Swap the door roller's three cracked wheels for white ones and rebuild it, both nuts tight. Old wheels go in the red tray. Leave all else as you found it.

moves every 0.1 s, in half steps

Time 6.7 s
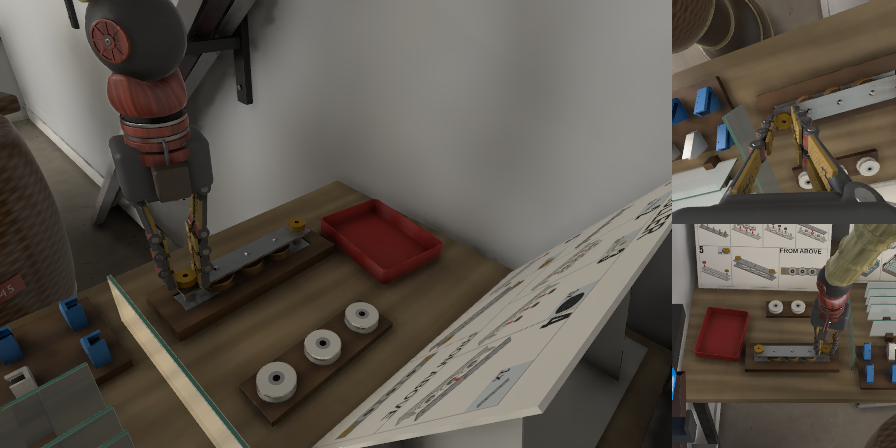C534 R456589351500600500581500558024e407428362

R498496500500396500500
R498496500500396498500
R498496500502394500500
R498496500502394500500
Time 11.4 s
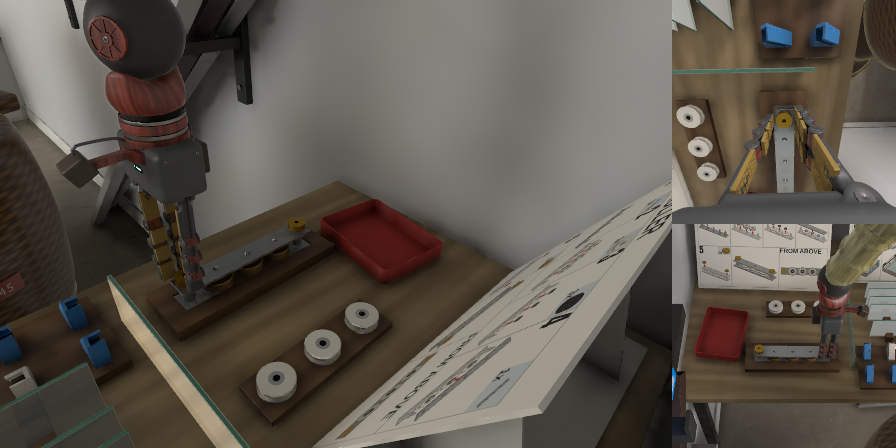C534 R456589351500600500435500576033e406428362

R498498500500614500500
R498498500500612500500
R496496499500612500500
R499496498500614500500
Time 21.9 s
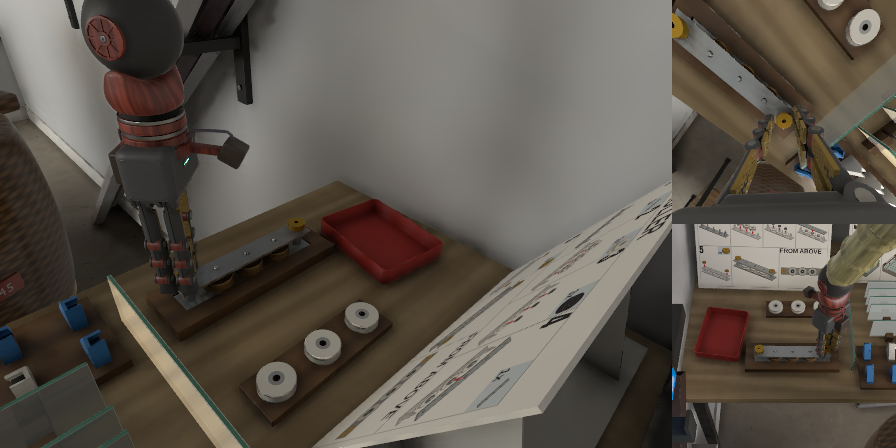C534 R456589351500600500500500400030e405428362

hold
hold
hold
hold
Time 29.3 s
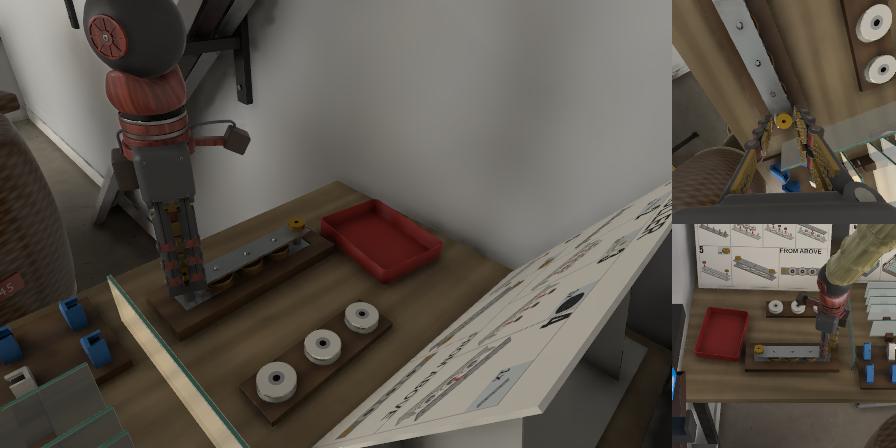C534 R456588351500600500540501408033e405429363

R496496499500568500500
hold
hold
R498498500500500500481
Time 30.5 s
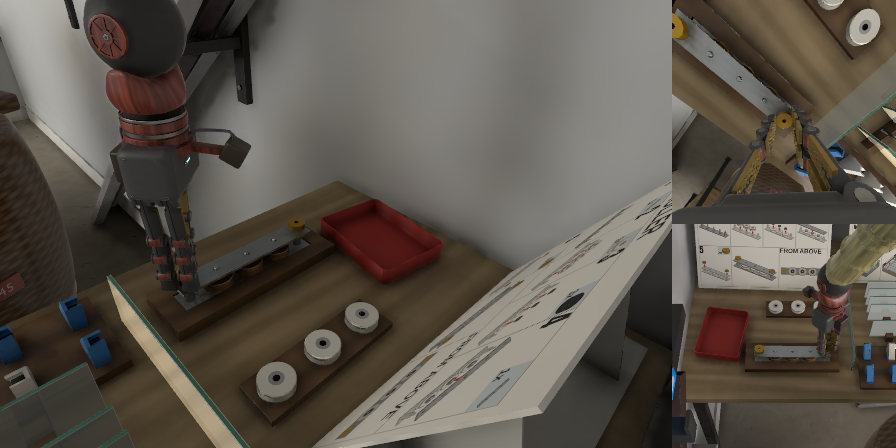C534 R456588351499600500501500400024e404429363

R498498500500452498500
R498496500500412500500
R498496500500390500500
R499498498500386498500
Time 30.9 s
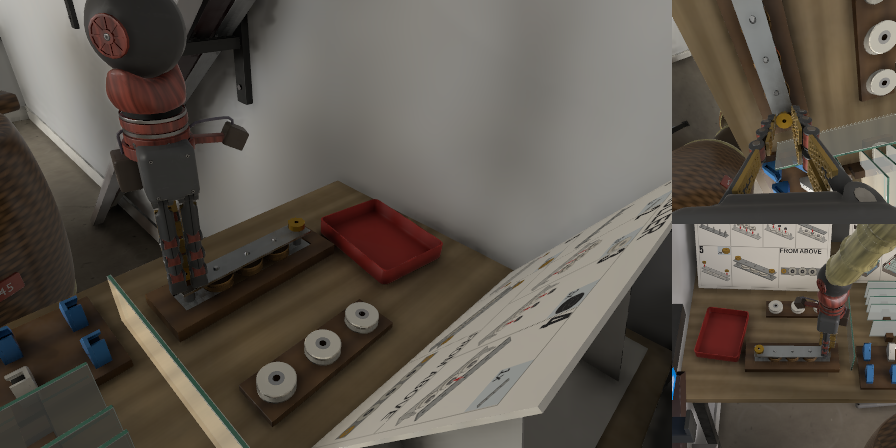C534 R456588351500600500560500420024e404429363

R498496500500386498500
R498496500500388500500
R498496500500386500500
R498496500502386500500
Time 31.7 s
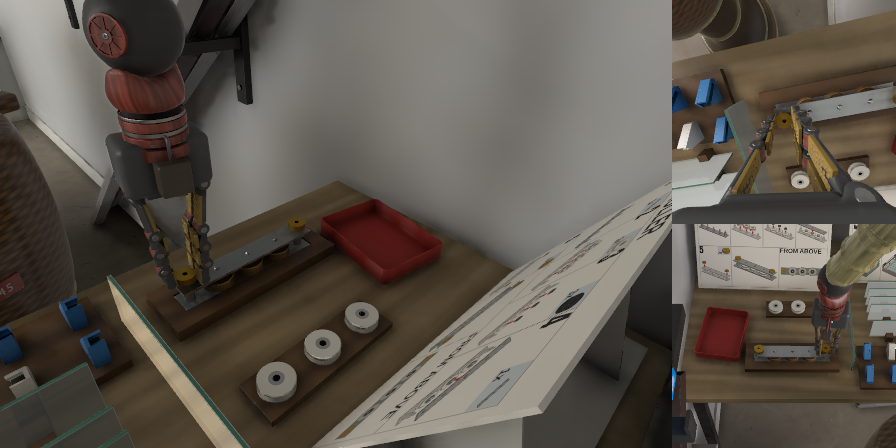C534 R456588351500600500574500567024e404429363

R498496500502386500500
R498496500502386500500
R498496500500386500500
R498496500500386498500
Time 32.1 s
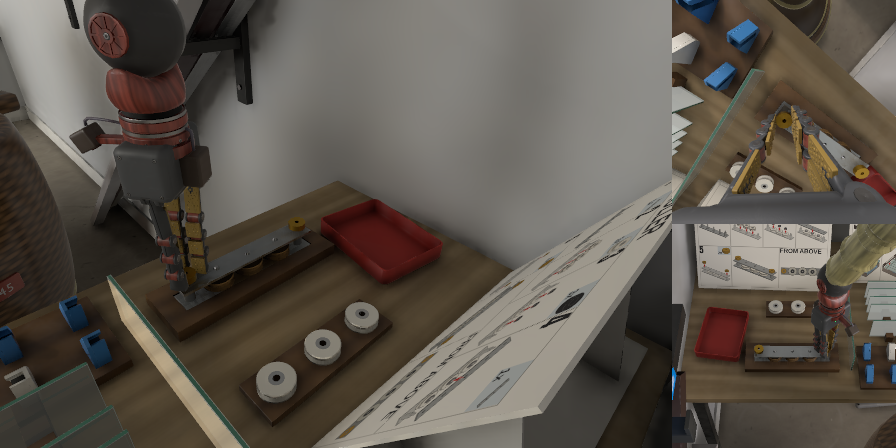C534 R456588351500600500500500600024e404429363

R498496500502386500500
R496496499500386500500
R496496499500386500500
R496496499502386500500
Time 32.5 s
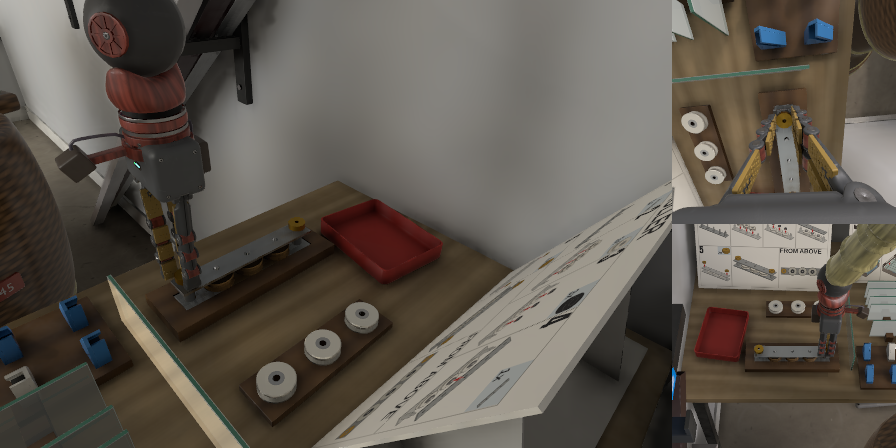C534 R456588351500600500433500575024e404429363

R496496499502386500500
R496498499500386500500
R496498499500386500500
R496496499502388500500
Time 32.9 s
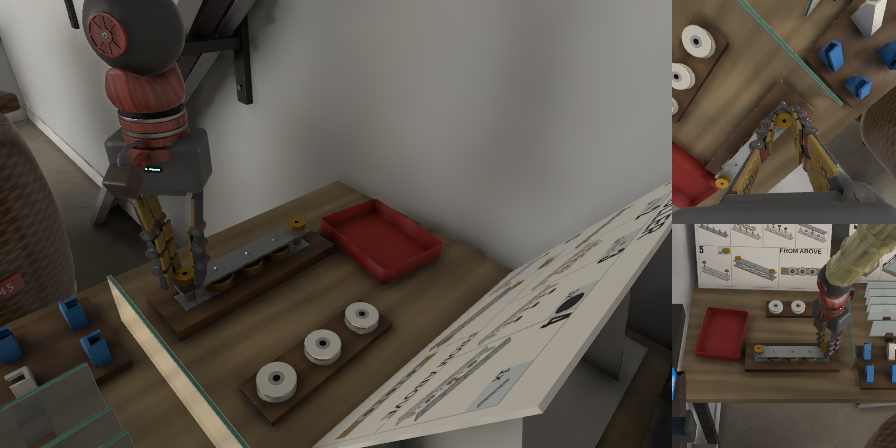C534 R456588351500600500400500491024e404429363

R496496499502388500500
R496496499500386500500
R496496499500386500500
R498498500500394500500
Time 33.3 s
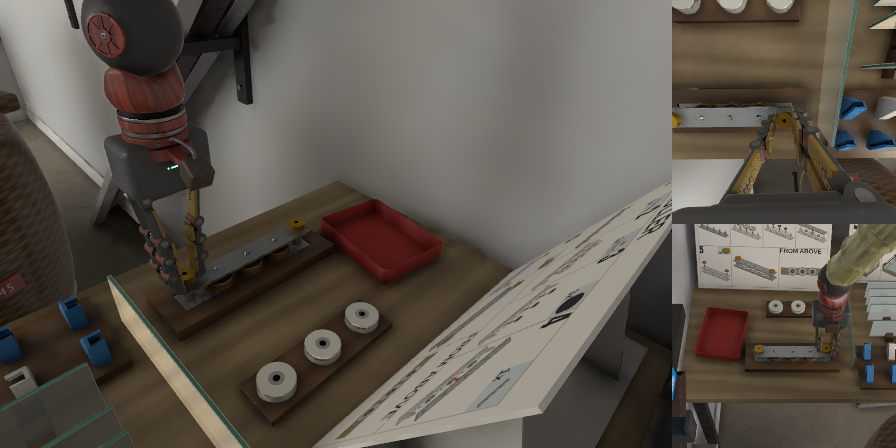C534 R456588351500600500439500421024e404429363

R499498498500432500500
R499498498500474500500
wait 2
R498498500500500500510
R498498500500500500509
hold
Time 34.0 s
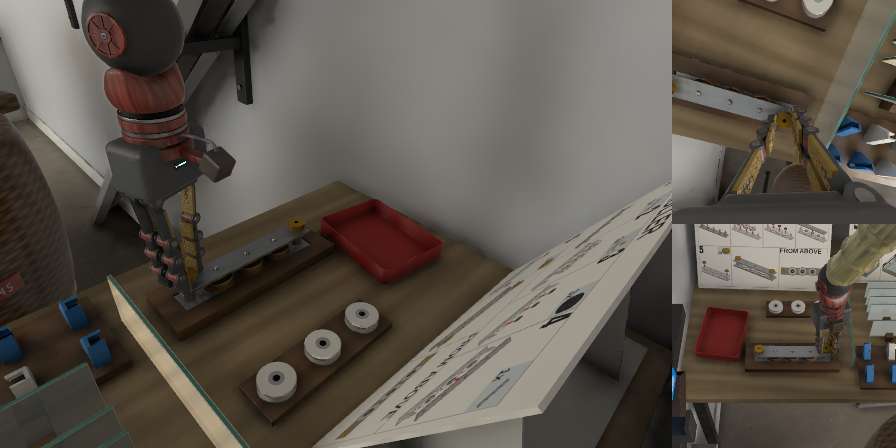C534 R456588351500600500456500410024e404429363

hold
hold
hold
R496496499500506500500
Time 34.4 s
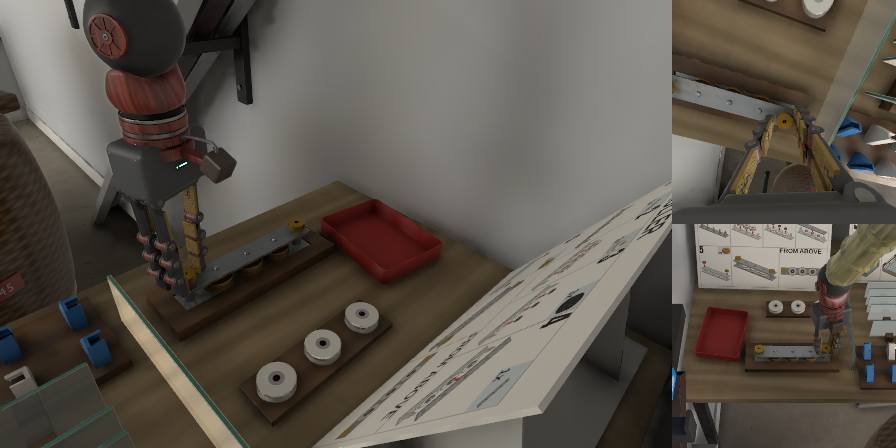C534 R456588351500600500456500410033e404429363

R496496499500546500500
R498496500500588500500
R498496500500610500500
R499496498500612500500
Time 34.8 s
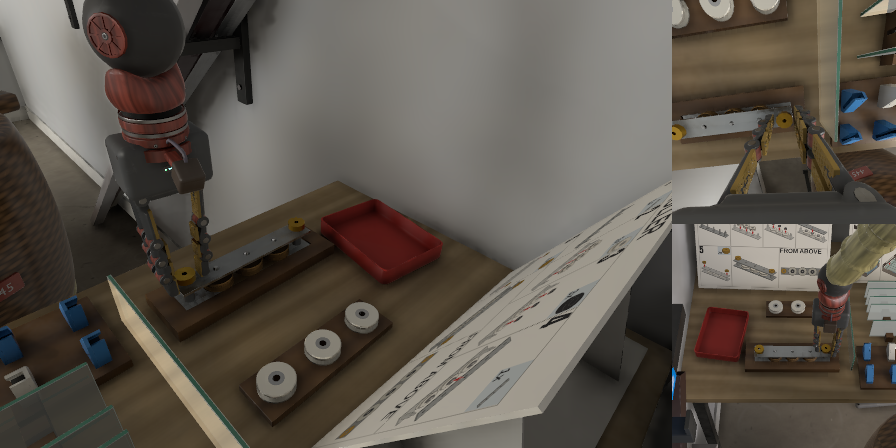C534 R456588352500600500417500444033e404429363

R497496497500614500500
R496498499498614500500
R498498500498614500500
R498496500500612500500
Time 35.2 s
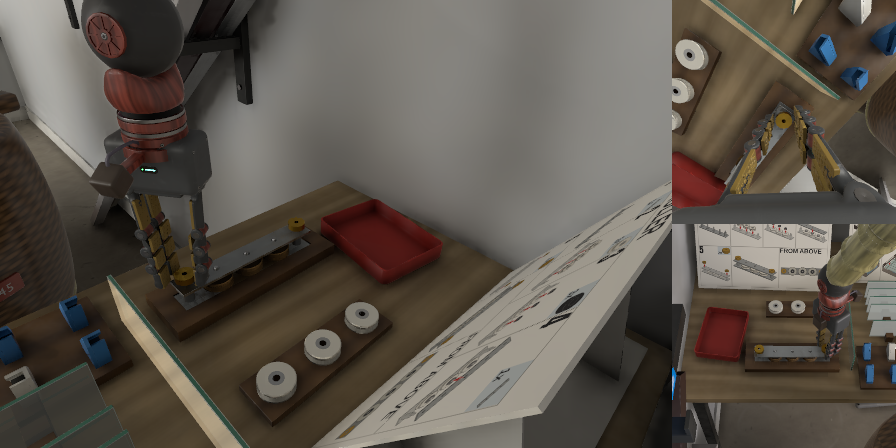C534 R456588351500600500403500524033e404429363

R498496500500612500500
R498498500500614500500
R498498500500614500500
R498496500500614500500
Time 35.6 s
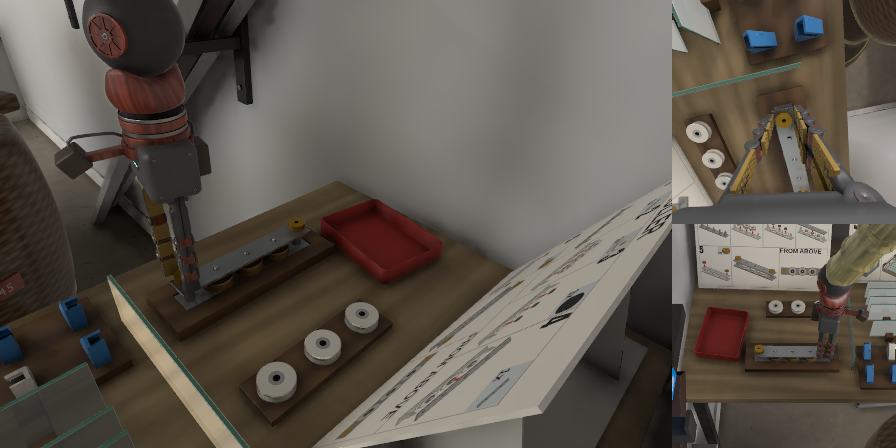C534 R456588351500600500452500588033e404429363

R496496499500614500500
R496496499500612500500
R496498499500612500500
R498498500500614500500
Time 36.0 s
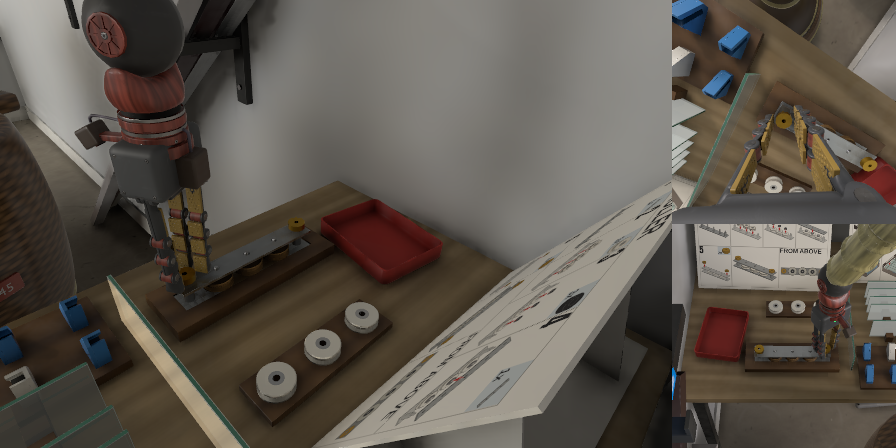C534 R456588351500600500532500595033e404429363

R498498500500614500500
R498496500500614500500
R498496500500614500500
R498496500500612500500
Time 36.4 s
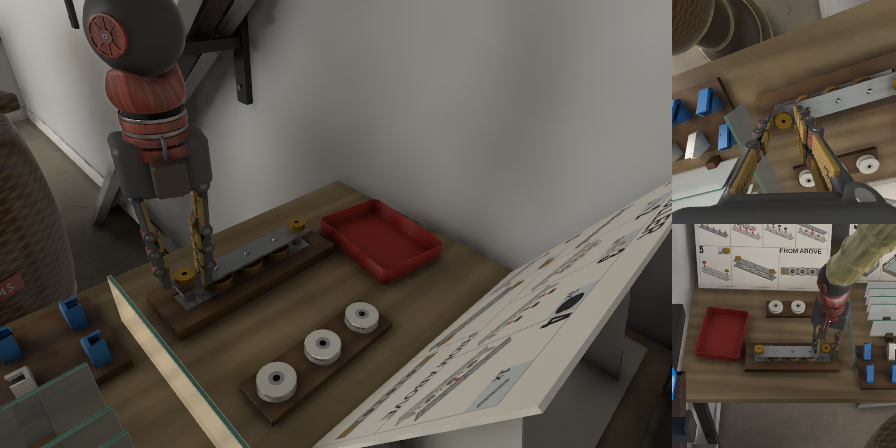C534 R456588351500600500592500540033e404429363

R496496499500612500500
R496496499500614500500
R498496500498614500500
R498498500498612500500
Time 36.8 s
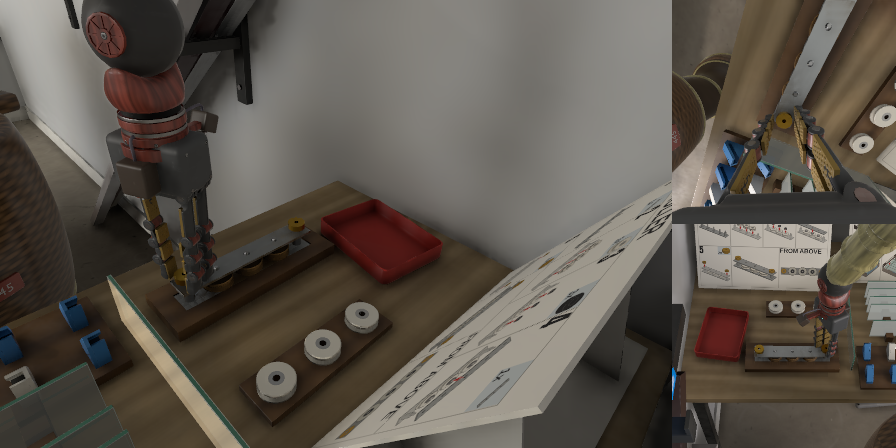C534 R456588351500600500591500459033e404429363

R498498500500612500500
R496498499500614500500
R499496498500614500500
R498496500500606500500
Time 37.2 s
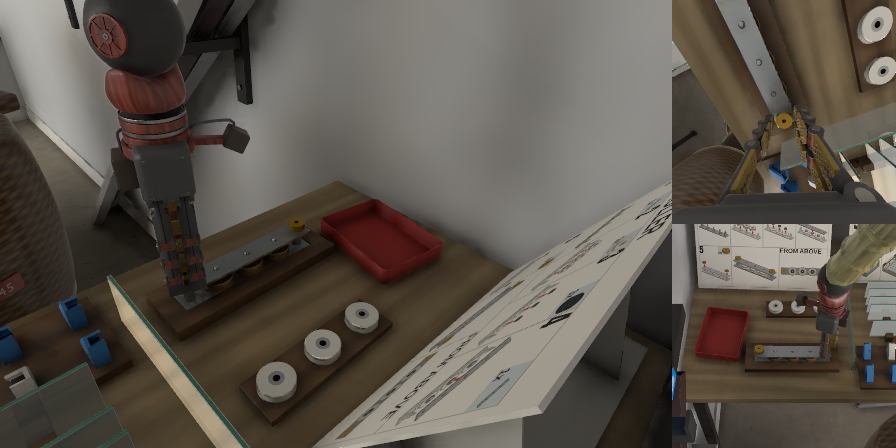C534 R456588351500600500532500405033e404429363

R498496500500568500500
hold
hold
R496498499498500500481
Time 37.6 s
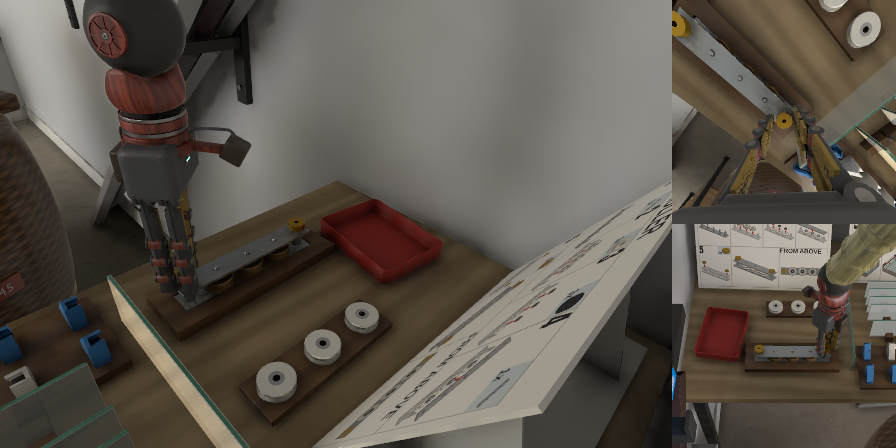C534 R456588351500600500502500400033e404429363

hold
R498496500
hold
hold
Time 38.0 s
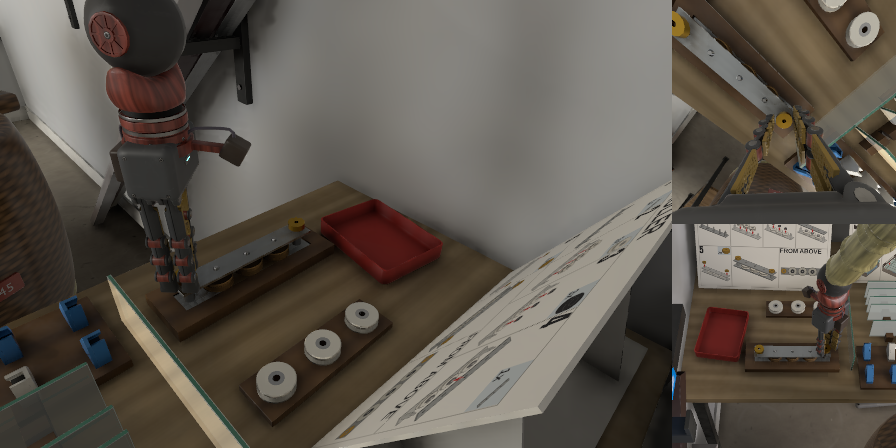C534 R456588351500600500502500400028e404429363

hold
hold
hold
hold
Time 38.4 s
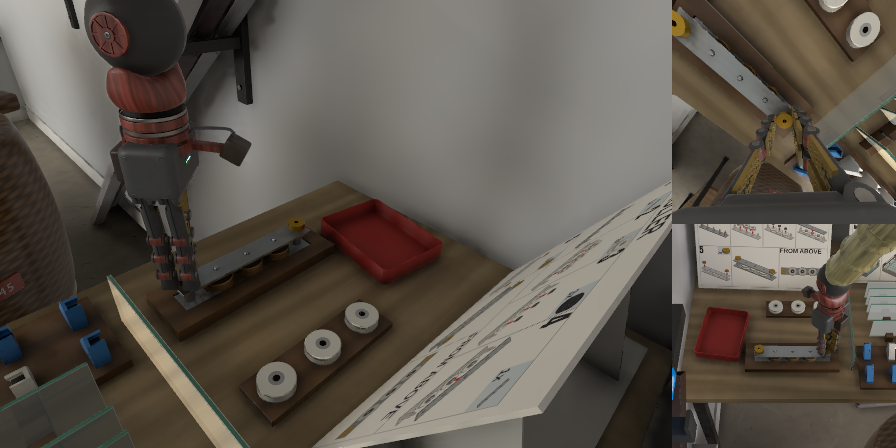C534 R456588352500600500502500400024e404429363

hold
R496498499500492498500
R496498499500456498500
R497498497500418500500
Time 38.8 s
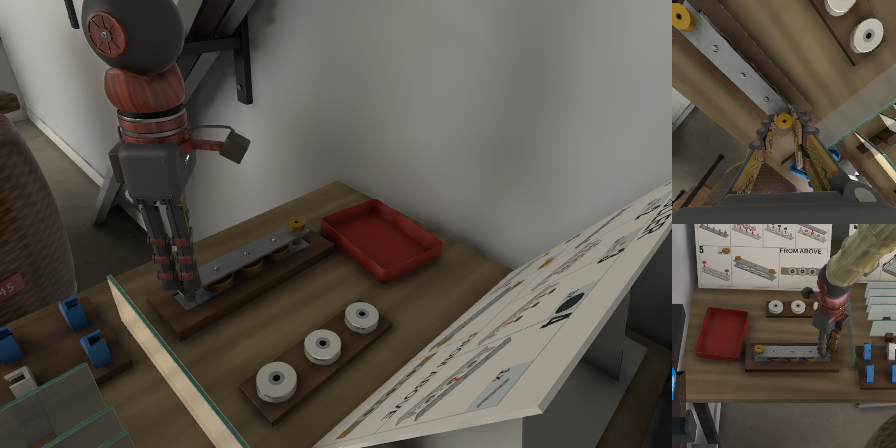C534 R456588352500600500515500401024e404429363

R499498498502398500500
R499498498502392500500
R499498498500392500500
R498498500500392500500
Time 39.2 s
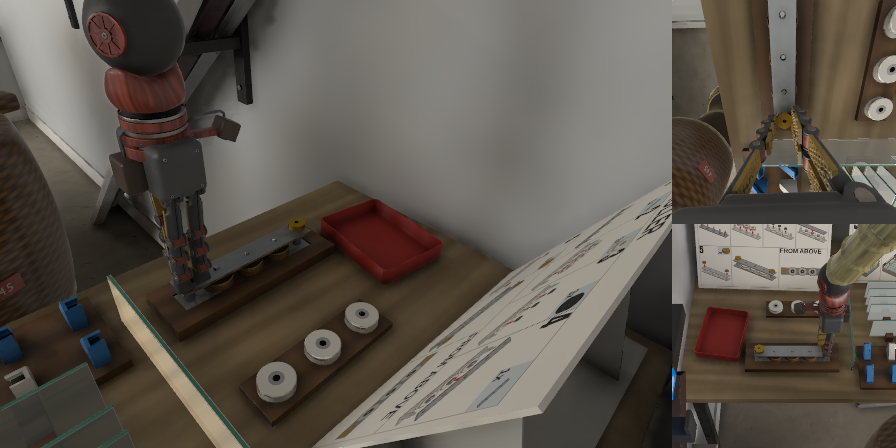C534 R456588351500600500579500438024e404429363

R498498500500392500500
R498498500500392500500
R498498500500394500500
R498498500500394500500
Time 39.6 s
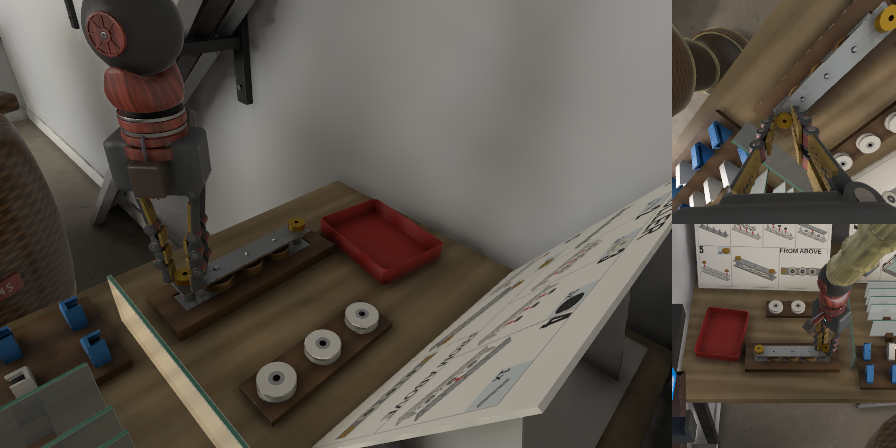C534 R456588351500600500599500512024e404429363

R498498500502394500500
R498498500502394500500
R498498500500394500500
R498498500500392500500
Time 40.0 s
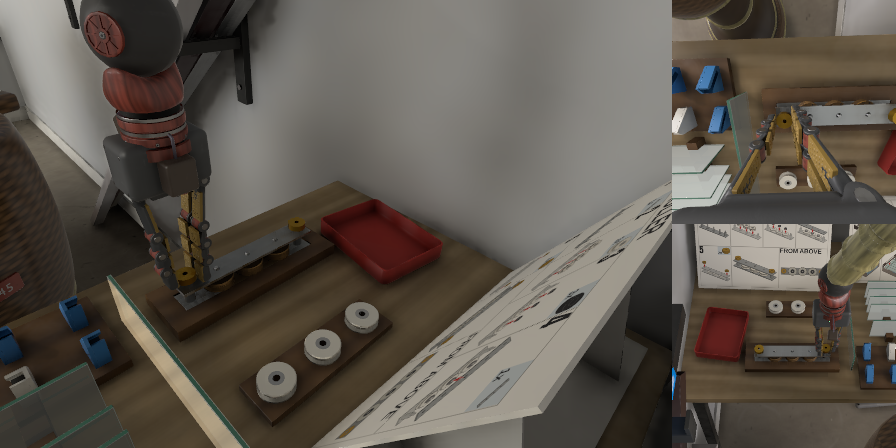C534 R456588351500600500562500578024e403429363

R498498500500392500500
R498498500500394500500
R498498500500394500500
R498498501500394500500
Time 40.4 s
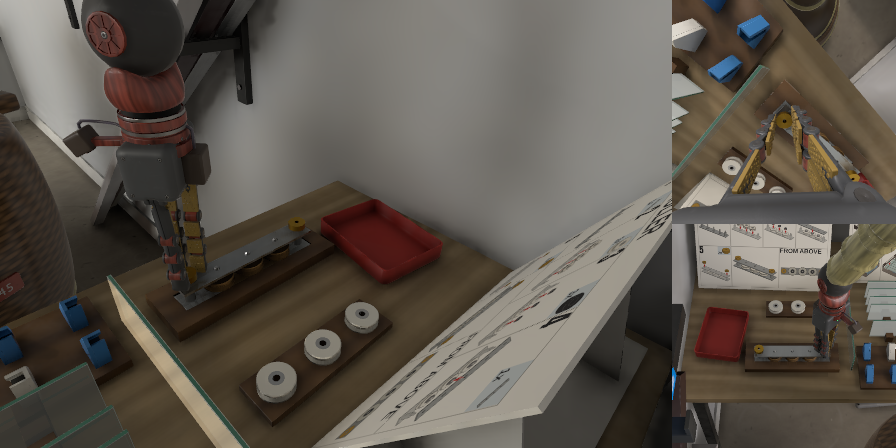C534 R456588351500600500489500599024e404429363

R496498501500394500500
R496498499500400500500
R496498499500436500500
R496498499500476500500
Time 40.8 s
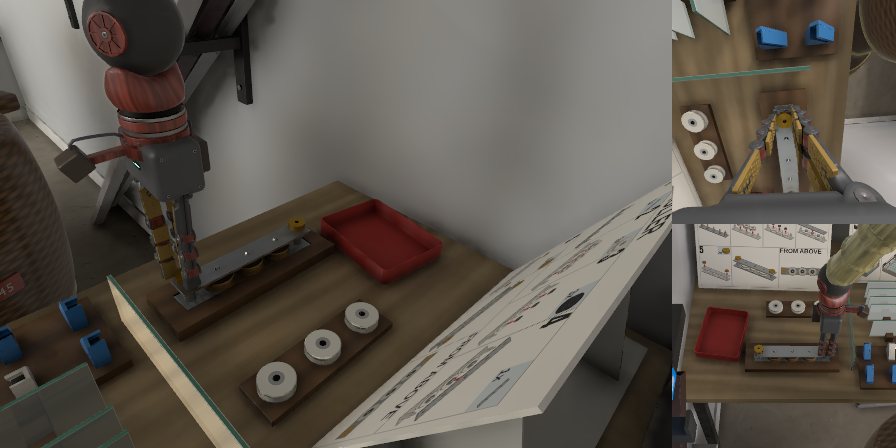C534 R456588351500600500431500572024e403429363

hold
hold
R496482499
R496470499
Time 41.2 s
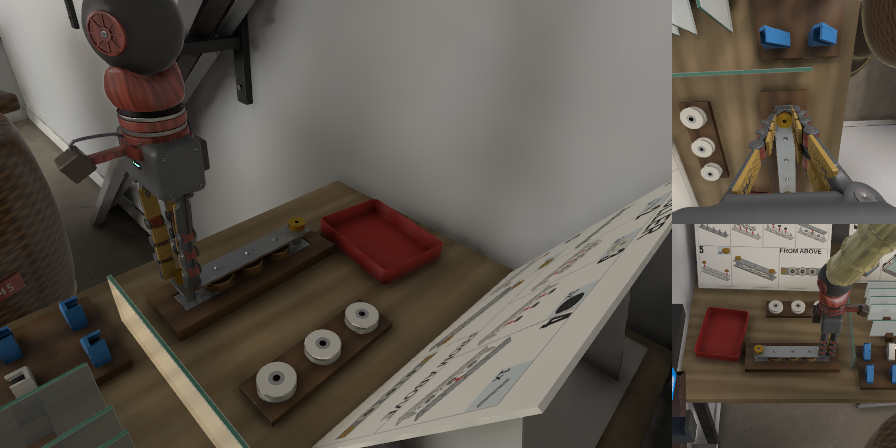C534 R456587351500600500429500571024e403428363

R498474500
hold
hold
hold
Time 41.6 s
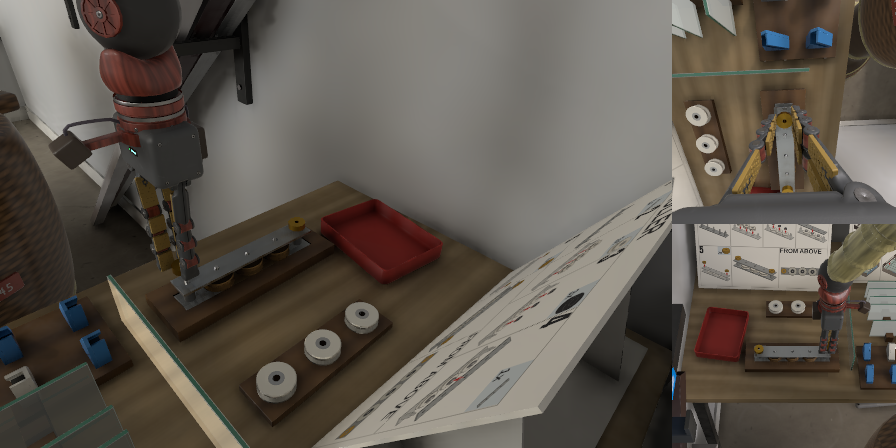C534 R456584351500600500430500571024e401427364

hold
hold
R471496507
R445496515
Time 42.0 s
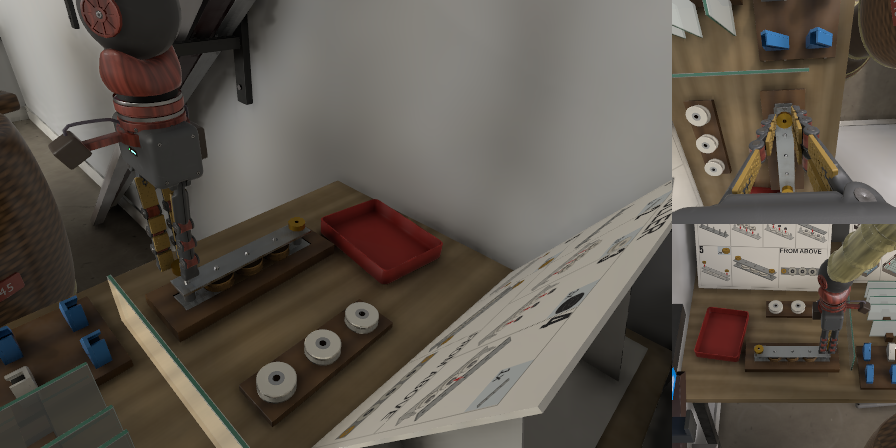C534 R455584352500600500430500571024e400426364

R420496524
R409502527e469482509
R413526526
R433548521
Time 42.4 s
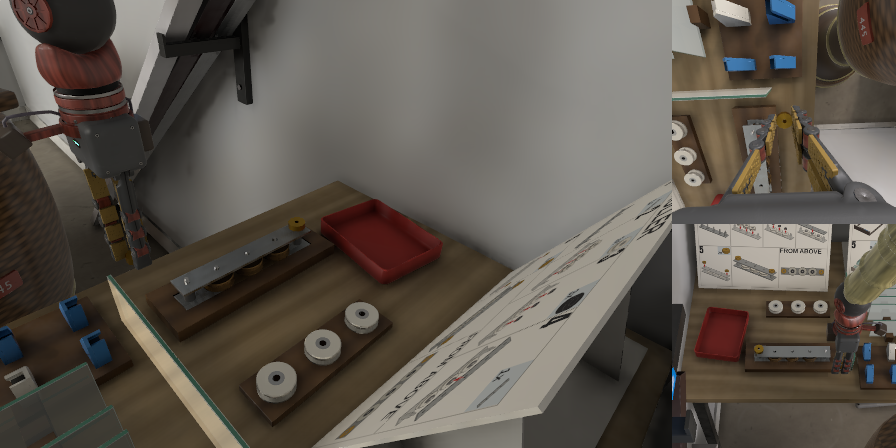C534 R438586357501600499430501571024e393423366

R460560511
R485554502
R494538499502500500500
R496522499
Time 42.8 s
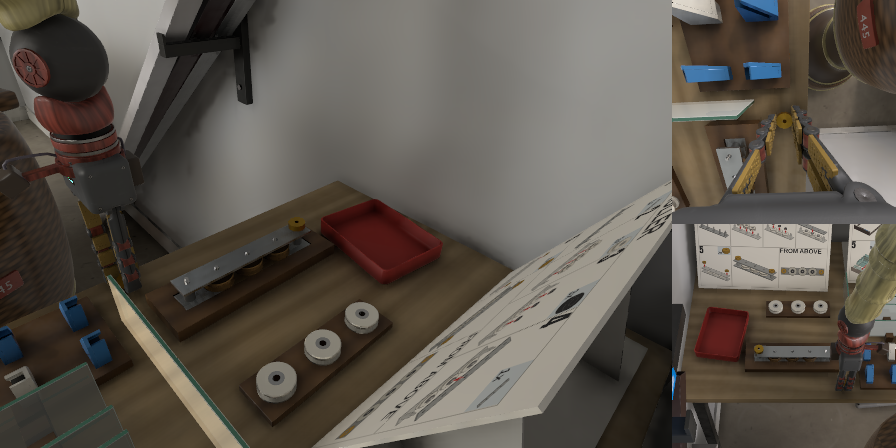C534 R433598359499600500430500571024e401430365

R496508501
hold
hold
hold
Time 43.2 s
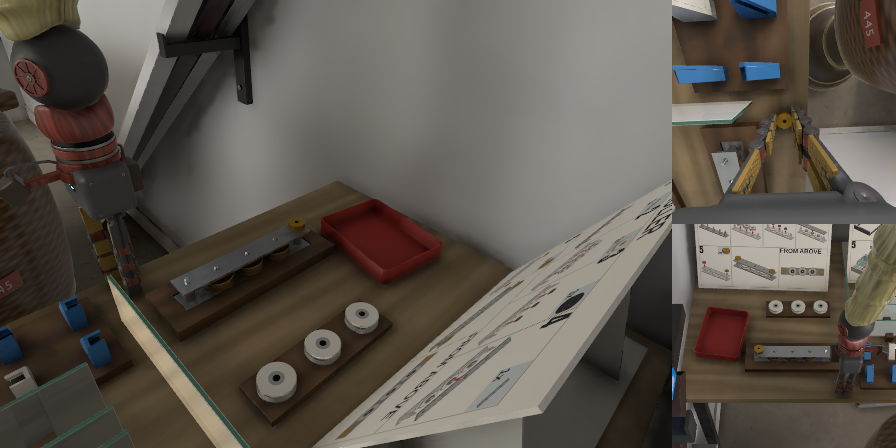C534 R433600359500600500430500571024e402431365

hold
hold
R499498498
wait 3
R498498500500500500512
hold
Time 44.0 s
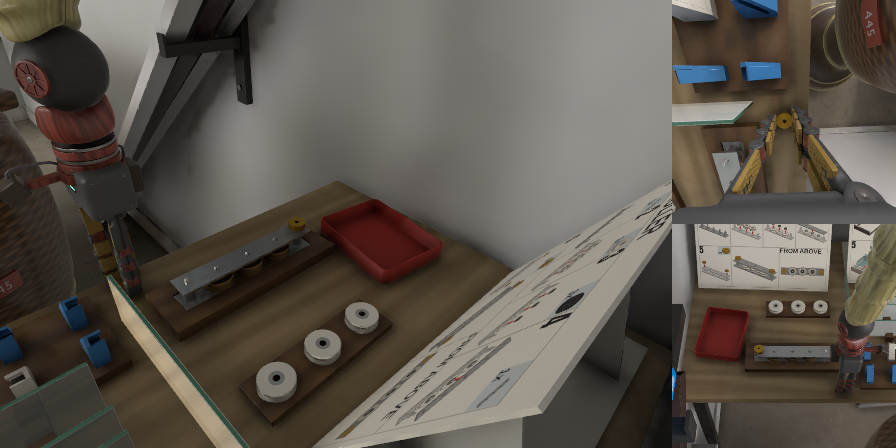C534 R433600359500600500430500571024e402431364

hold
hold
hold
hold
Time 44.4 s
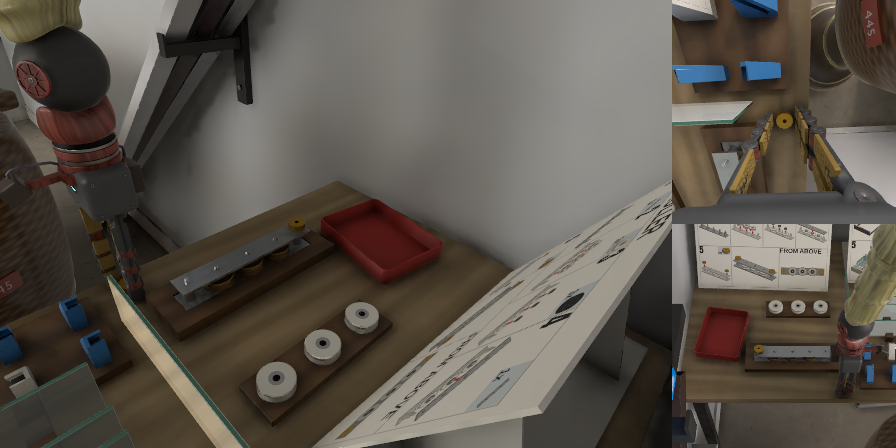C534 R433600359500600500430499571036e402431364

hold
hold
R498472500
R498446500
R498422500
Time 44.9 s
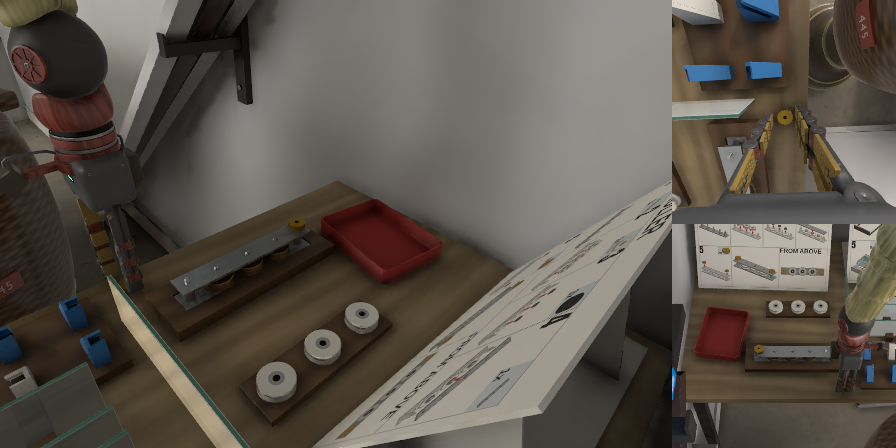C534 R433595359500600500430500571036e398427365

R500416500500504500503
R520434509500532500500
R545462519500562500500
R563484528500584502500
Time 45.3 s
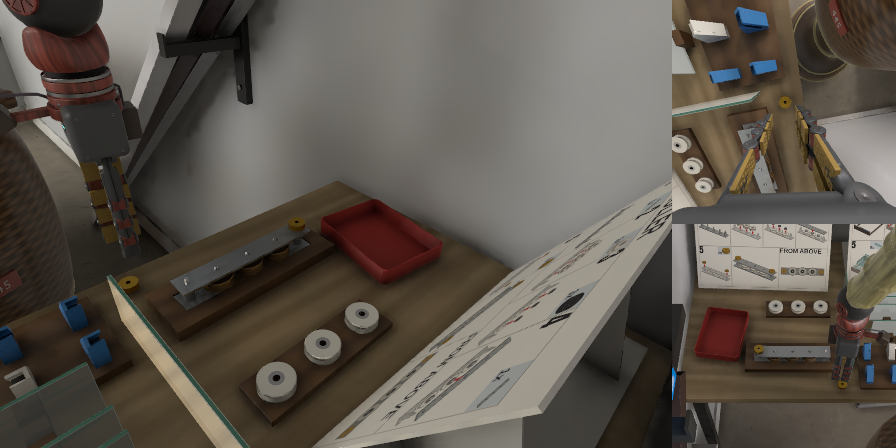C534 R435582360501600500441500581036e389420369

R571494530500596502500
R572496532500600500500
R569496531500600498500
R569496531500600498500
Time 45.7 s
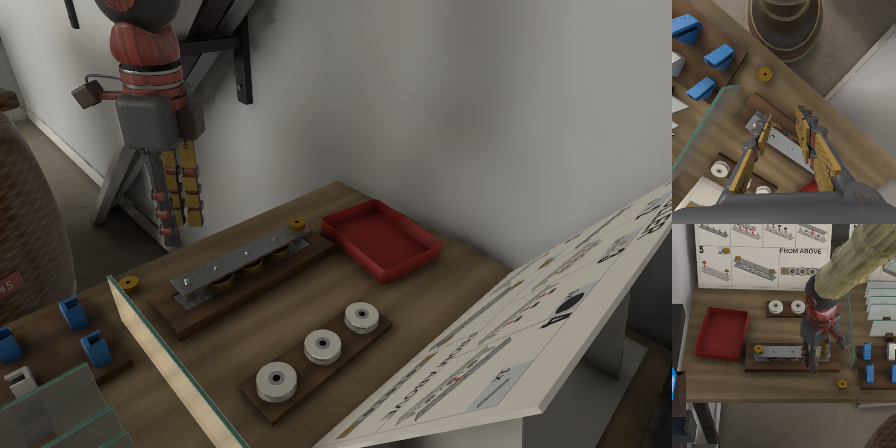C534 R451581367499600499506501600039e398423372

R569496531500600498500
R570498534500600498500
R570498532500600498500
R570496532500600498500
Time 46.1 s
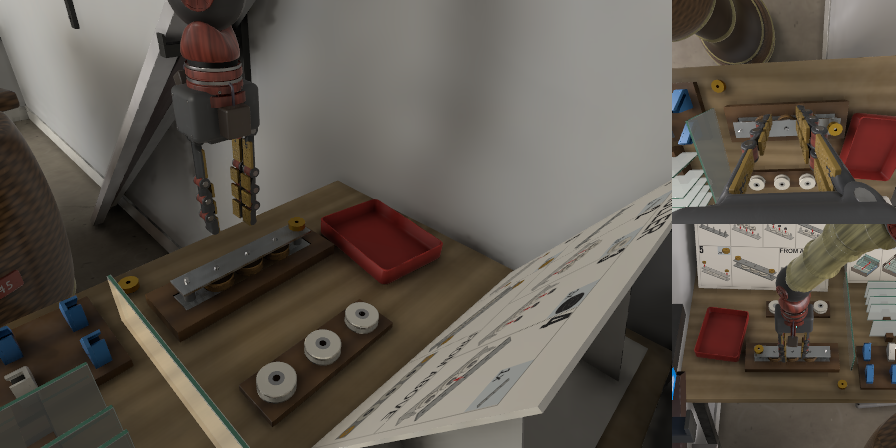C534 R468581375499600499577501563039e407428375

R569496531500600498500
R569496531500600498500
R569496531500598498500
R559496527500584498500
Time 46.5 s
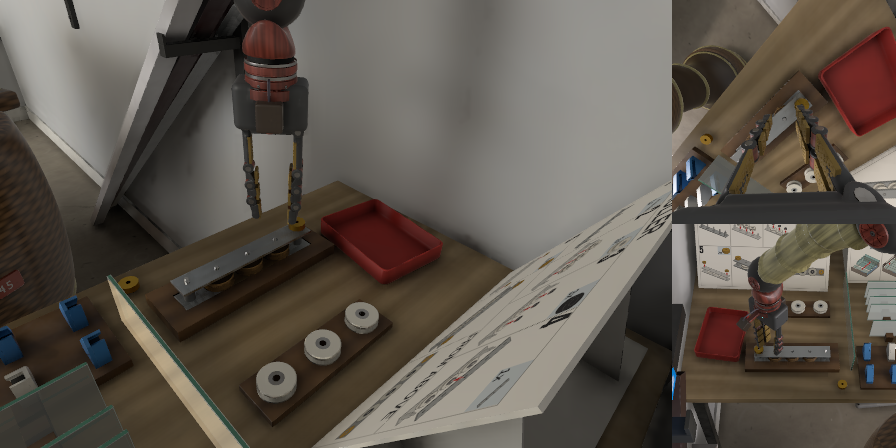C534 R483581382499600500600501496039e415433378

R544498521500564498500
R522496510500536498500
hold
R496496499500502498500
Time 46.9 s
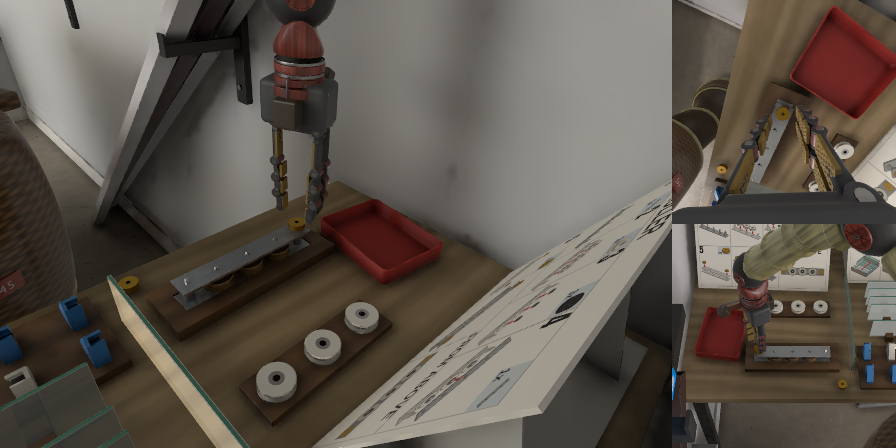C534 R490581385499600500594501466039e419435380

hold
hold
R498514501
R498532501
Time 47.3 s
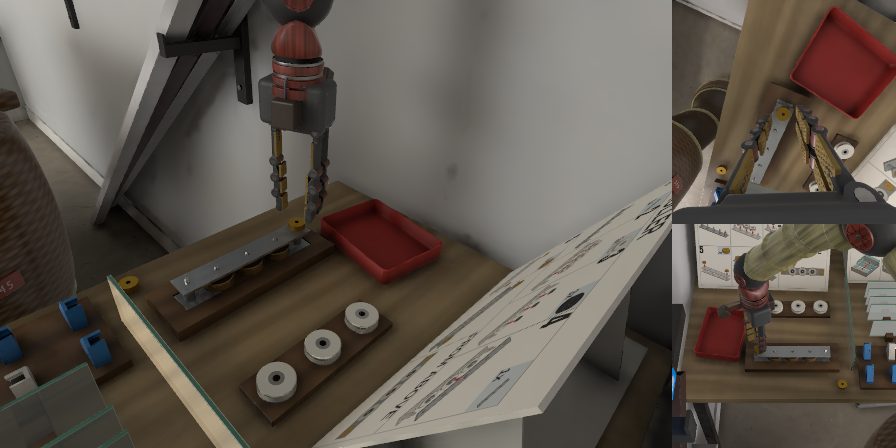C534 R490582385500600500594500466039e419436380

R496536501
R498526500
R498512500
hold
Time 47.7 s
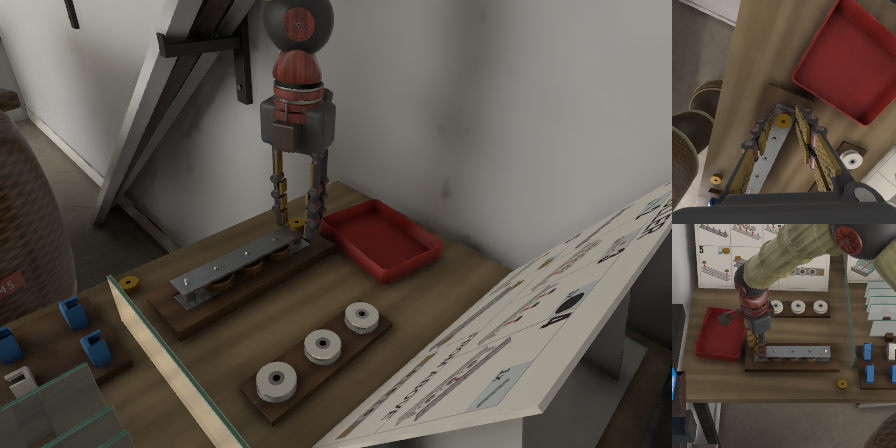C534 R490589385499600500594501466039e422439380

hold
R496496499500500498475
hold
hold
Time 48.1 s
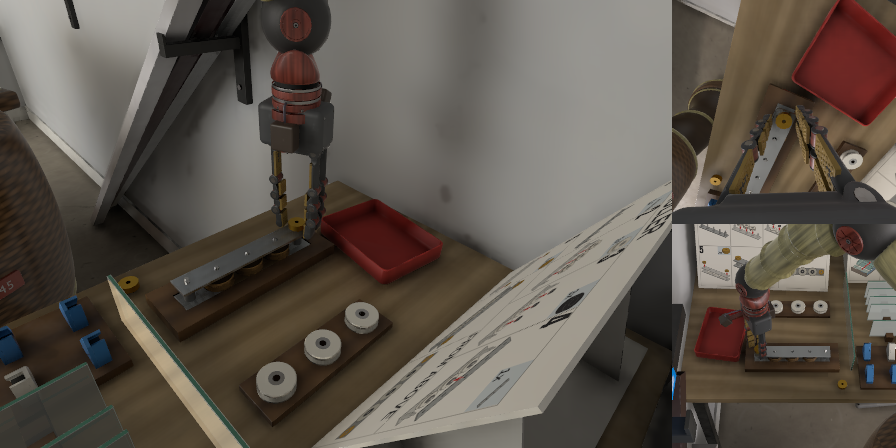C534 R490589385500600500594500466039e422439380

R498496500
hold
hold
hold
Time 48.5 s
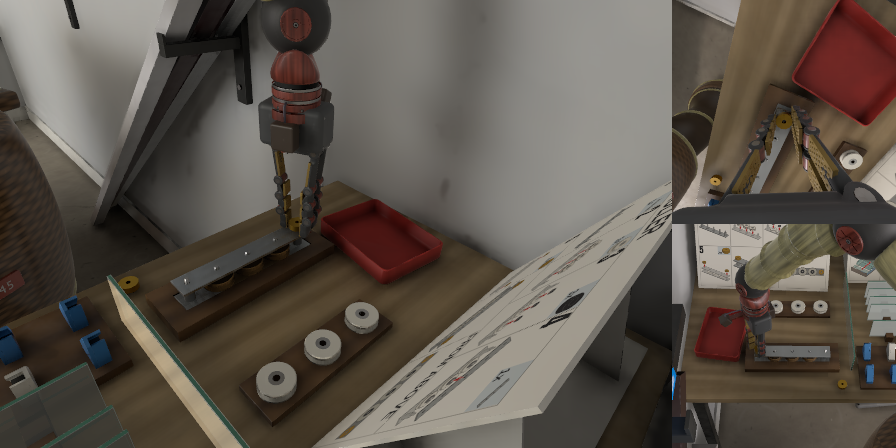C534 R490589385500600500594500466025e422439380

hold
hold
hold
hold
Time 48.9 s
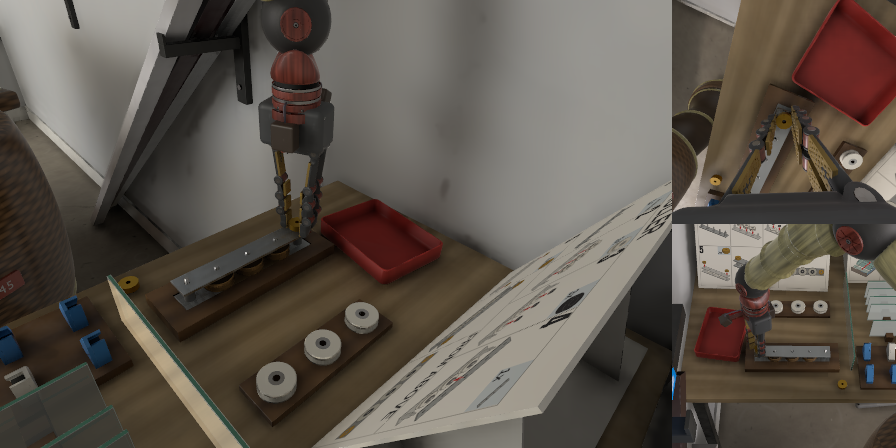C534 R490589385500600500594500466024e422439380

hold
R498496500500454500500
R498496500500410500500
R498496500500390500500
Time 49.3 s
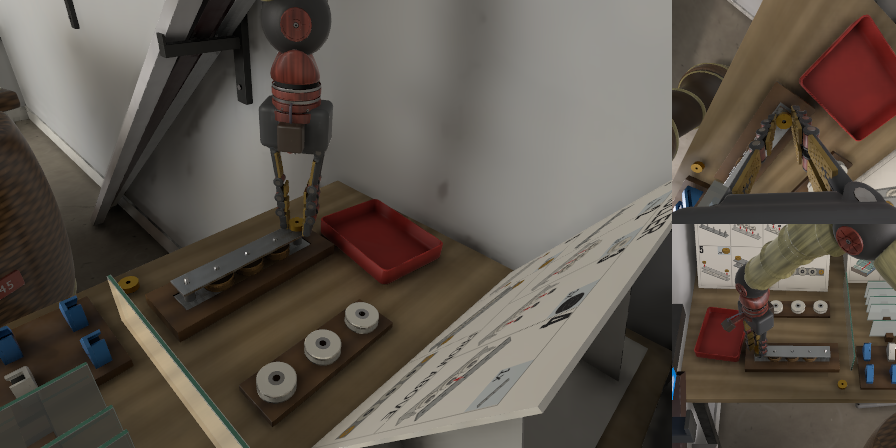C534 R490589385500600500600500497024e422439380

R498496500500388500500
R498496500500388500500
R498496500500388500500
R498496500500388500500
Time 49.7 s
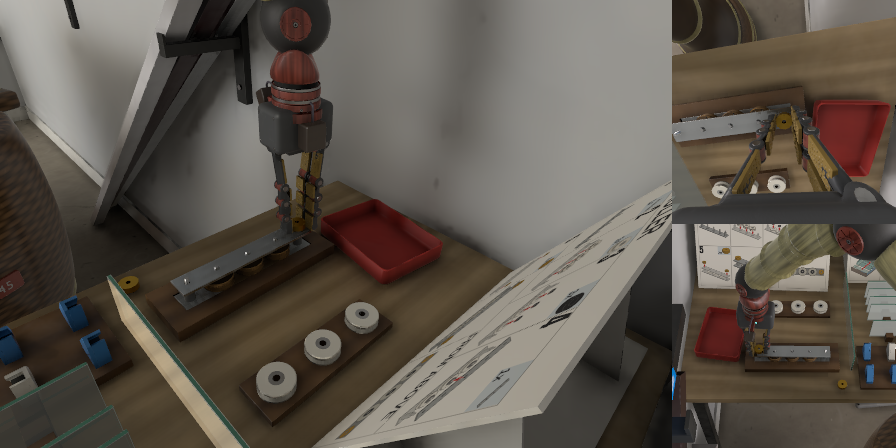C534 R490589385500600500571500571024e422439380

R498496500500388500500
R500496500500388500500
R500496500500390500500
R500496500500390500500
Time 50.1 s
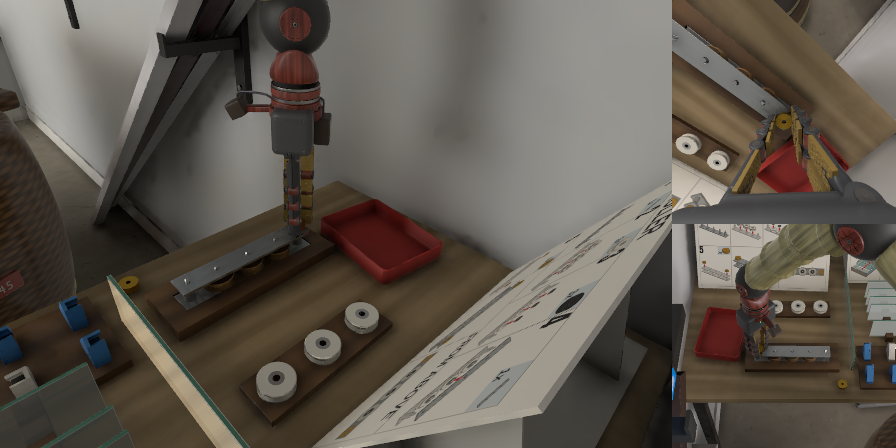C534 R489589385500600500497500600024e422439380

R500496500500388500500
R500496500500388500500
R500496502502388500500
R500496502502388500500
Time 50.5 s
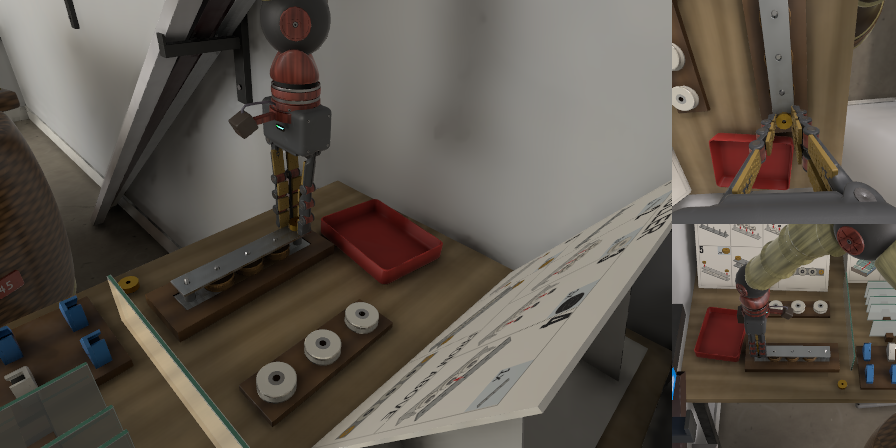C534 R490589385500600500425500566024e422439380

R498496501500388500500
R498496501500388500500
R498496501502388500500
R498496501502388500500
